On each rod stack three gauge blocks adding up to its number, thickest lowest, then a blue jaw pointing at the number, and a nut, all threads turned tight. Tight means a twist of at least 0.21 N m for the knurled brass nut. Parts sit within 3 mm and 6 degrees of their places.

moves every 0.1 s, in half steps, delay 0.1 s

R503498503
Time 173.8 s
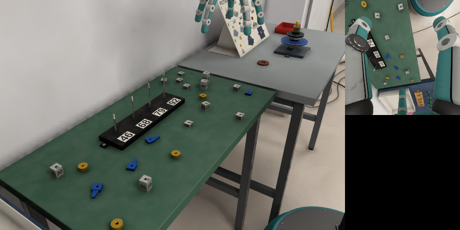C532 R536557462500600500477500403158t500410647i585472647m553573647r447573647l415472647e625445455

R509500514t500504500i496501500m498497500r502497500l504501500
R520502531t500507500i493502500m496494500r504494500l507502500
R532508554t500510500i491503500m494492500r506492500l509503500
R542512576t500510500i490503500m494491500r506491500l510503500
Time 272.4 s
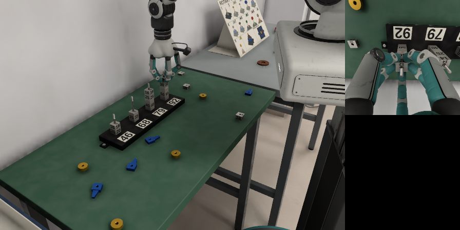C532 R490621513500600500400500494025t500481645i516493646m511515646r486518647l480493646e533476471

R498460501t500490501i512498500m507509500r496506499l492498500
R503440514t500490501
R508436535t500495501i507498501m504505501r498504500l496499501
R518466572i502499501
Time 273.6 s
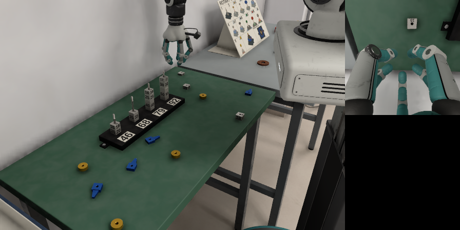C532 R503624561500600499400500494042t500471647i527491647m517524647r483523646l473491647e542492492

R524564589
R515558558
R508546527
R501526508
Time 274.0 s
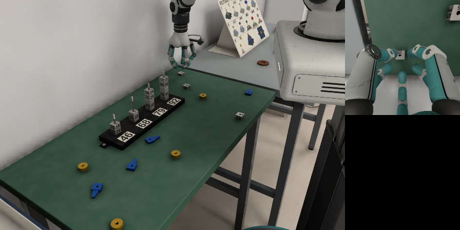C532 R508636578501600499400500494042t500471647i527491647m517524647r483523646l473491647e544512502

hold
hold
hold
hold
R499514496
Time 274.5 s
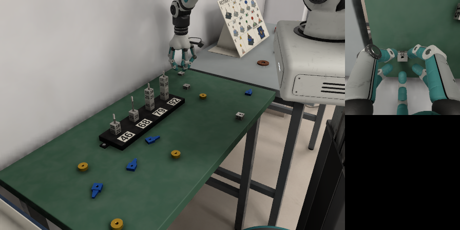C532 R508638579500600500400500494042t500471647i527491647m517524647r483523646l473491647e545516503

R499526496
R499534496
R497532499
R499526496
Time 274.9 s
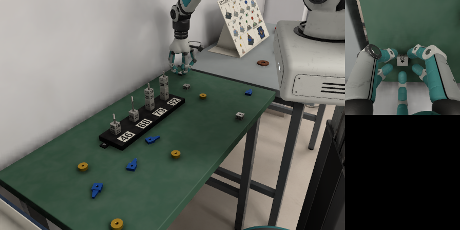C532 R508643579500600500400500494042t500471647i527491647m517524647r483523646l473491647e544519503

R499518496
hold
hold
Rt500502500i498501500m499498500l502501500
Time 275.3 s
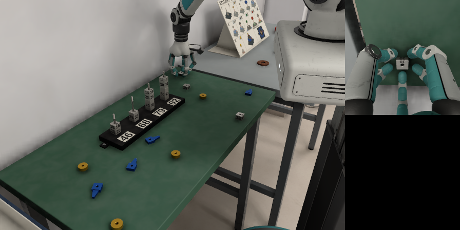C532 R508645579500600500400500494041t500471647i527491647m517523647r483523646l473491647e544522503

Rt500506500i495502500m497496500r503497500l505502500
R499508496
Rt500506500i495502500m497496500l505502500
Rt500506500i495502500m497496500r502496500l505502500
Rt500506500i495502500m497496500r502496500l505502500
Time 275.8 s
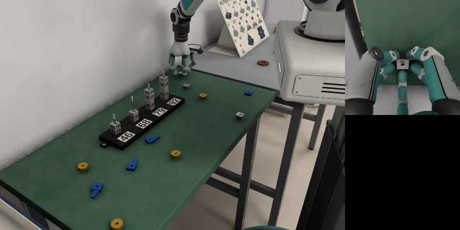C532 R508645579500600500400500495033t500477647i523493647m515520647r486521646l477492647e544523503

Rt500506500i495501500m497496500l505502500
Rt500506500i495501500m497496500r503496500l506502500
Rt500501500i499500500m499499500r501500500l506502500
Rt500503499i498501499m498498499r501499499l502501499
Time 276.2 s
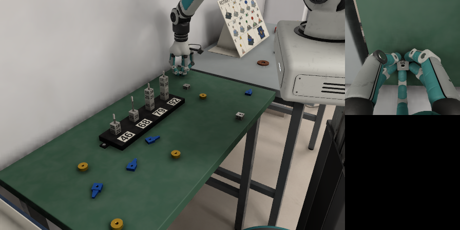C532 R508645579500600500400500494025t500482648i519494647m512517647r487518647l482494647e544523503

Rt500508496i491504495m494491495r506492495l509503495
Rt500514493i483506490m488485490r510485491l516506490
R498506494t500517490i479508486m485481486r513481487l521507486
R498490494t500515491i483508489r513481487
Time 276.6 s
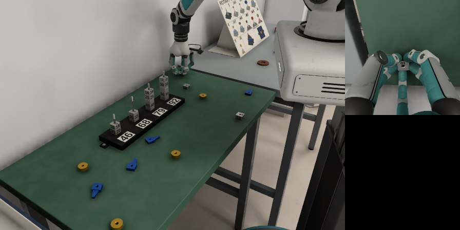C532 R508645579500600500400500494023t500484647i515494646m512516647r487518647l484495647e544523503

R496470489i486508491
R483446464i487509492
R468434435
R458434418
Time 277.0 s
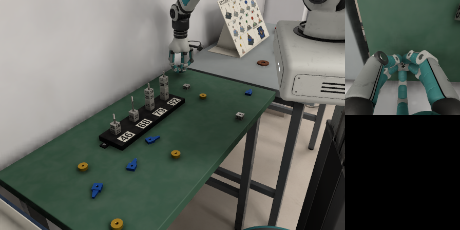C532 R507639576500600500400500494021t500486646i513494645m512516646r487518647l484495646e543514502

R454440408
R453442406t500513492i488510491m485482486r512481487
R453444404498502501500
R450448403
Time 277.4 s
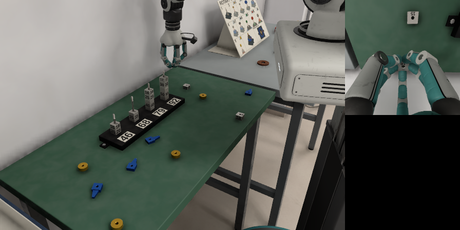C532 R498625557500600501400500494021t500486646i513494645m512516646r487518647l484495646e539494492

R450452401
R450456401i489511492r513480487l520508487
R449458399
R448462398497502499500
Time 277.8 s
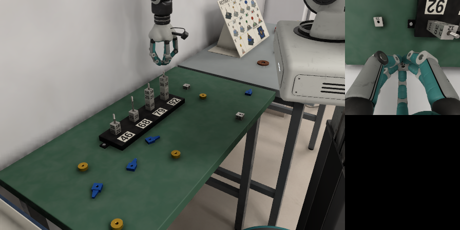C532 R488614536500600501400500495022t500486646i513494645m511516646r487518647l484495646e536480479

R447468396m485483487
R447486396
R445502394
R444510393500502500500t499512493i490511493r513480486
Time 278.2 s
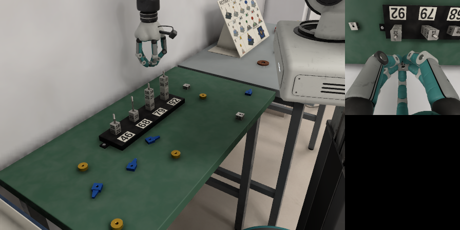C532 R477607514500600500400500496022t500486646i513495645m511517647r486518647l484495646e532473467

R444512393500502500500
R446514392
R448516391
R446518392t499512493i490511493m486482486r514480486l519509487
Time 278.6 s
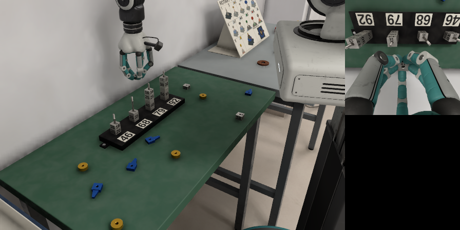C532 R466609490500600501400500497022t500486646i513495645m511517647r486518647l484495646e526472456

R445522394
R449530399
R454536408
R466536436t499511493i491511493m486481486
